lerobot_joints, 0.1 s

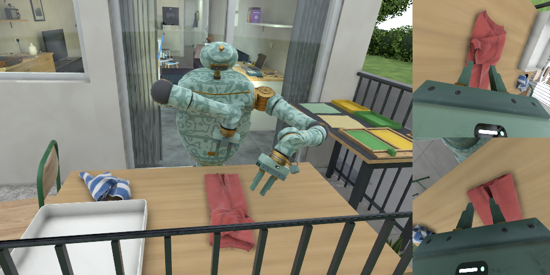R joints 124 2 -106 112 -95 88 -92, 341 20 898, -8 -12 -99, 19 97 -13, 36. L joints 84 42 -65 97 109 -84 81, 593 127 909, 23 -49 -84, 4 -86 51, 36. Torso joints 222. Base. Camera 1322 -114 1461, -90 6 -43, 4 100 4
{"right_j1.pos": 124.2, "right_j2.pos": 1.8, "right_j3.pos": -106.1, "right_j4.pos": 112.4, "right_j5.pos": -95.3, "right_j6.pos": 88.5, "right_j7.pos": -91.8, "right_grip.pos": 32, "left_j1.pos": 83.6, "left_j2.pos": 41.6, "left_j3.pos": -65.0, "left_j4.pos": 97.1, "left_j5.pos": 108.6, "left_j6.pos": -84.3, "left_j7.pos": 80.6, "left_grip.pos": 33, "t1.pos": 222.3, "forward.pos": 0.0, "left.pos": 0.0, "turn_left.pos": 0.0}

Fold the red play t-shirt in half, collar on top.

{"right_j1.pos": 123.2, "right_j2.pos": 5.4, "right_j3.pos": -105.9, "right_j4.pos": 116.2, "right_j5.pos": -97.6, "right_j6.pos": 85.6, "right_j7.pos": -81.8, "right_grip.pos": 32, "left_j1.pos": 84.2, "left_j2.pos": 43.0, "left_j3.pos": -64.9, "left_j4.pos": 98.4, "left_j5.pos": 113.8, "left_j6.pos": -88.2, "left_j7.pos": 74.0, "left_grip.pos": 33, "t1.pos": 222.3, "forward.pos": 0.0, "left.pos": 0.0, "turn_left.pos": 0.0}
